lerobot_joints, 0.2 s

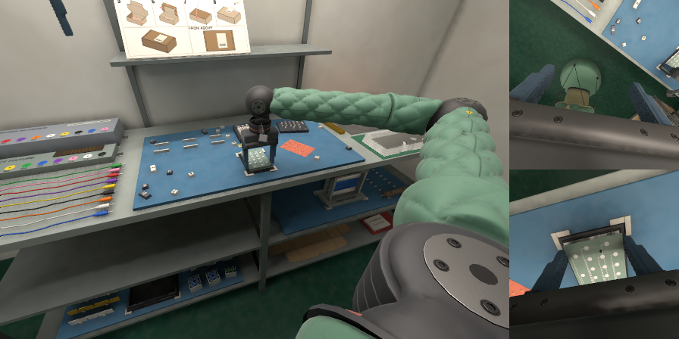R joints 89 81 -86 125 91 -92 -115, 581 -455 40, 0 0 -100, 36 93 0, 81. L joints 125 25 -88 97 -57 102 -104, 641 -27 436, 0 0 -100, 0 -100 0, 110. Torso joints 486. Base. Camera 127 -60 460, 62 -51 -60, -64 -77 0
{"right_j1.pos": 88.7, "right_j2.pos": 81.2, "right_j3.pos": -86.3, "right_j4.pos": 125.3, "right_j5.pos": 90.9, "right_j6.pos": -92.1, "right_j7.pos": -114.7, "right_grip.pos": 74, "left_j1.pos": 124.8, "left_j2.pos": 25.4, "left_j3.pos": -87.8, "left_j4.pos": 97.2, "left_j5.pos": -56.6, "left_j6.pos": 101.7, "left_j7.pos": -103.9, "left_grip.pos": 100, "t1.pos": 486.0, "forward.pos": 0.0, "left.pos": 0.0, "turn_left.pos": 0.0}

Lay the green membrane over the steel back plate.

{"right_j1.pos": 88.2, "right_j2.pos": 81.2, "right_j3.pos": -86.5, "right_j4.pos": 125.2, "right_j5.pos": 90.5, "right_j6.pos": -91.6, "right_j7.pos": -114.7, "right_grip.pos": 73, "left_j1.pos": 124.8, "left_j2.pos": 25.4, "left_j3.pos": -87.8, "left_j4.pos": 97.2, "left_j5.pos": -56.6, "left_j6.pos": 101.7, "left_j7.pos": -103.8, "left_grip.pos": 100, "t1.pos": 485.9, "forward.pos": 0.0, "left.pos": 0.0, "turn_left.pos": 0.0}
